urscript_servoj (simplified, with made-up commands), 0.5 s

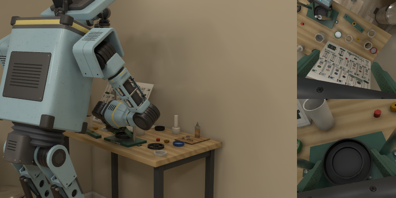R joints 48 26 -82 114 -13 -96 -87, 397 -101 43, 69 -17 -70, -24 -97 0, 99. L joints 133 22 -91 84 -68 101 -116, 487 95 465, 0 0 -100, 0 100 0, 110. Torso joints 472. Base. Camera -1264 -1317 570, 83 53 -16, 54 -84 0
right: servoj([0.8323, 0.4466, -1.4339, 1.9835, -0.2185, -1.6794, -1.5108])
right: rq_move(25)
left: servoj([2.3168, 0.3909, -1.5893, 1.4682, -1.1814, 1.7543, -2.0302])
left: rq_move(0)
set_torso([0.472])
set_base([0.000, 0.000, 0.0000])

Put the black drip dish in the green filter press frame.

right: servoj([0.8234, 0.4447, -1.4408, 1.9518, -0.2294, -1.6499, -1.4970])
right: rq_move(48)
set_base([0.000, 0.000, -0.0004])
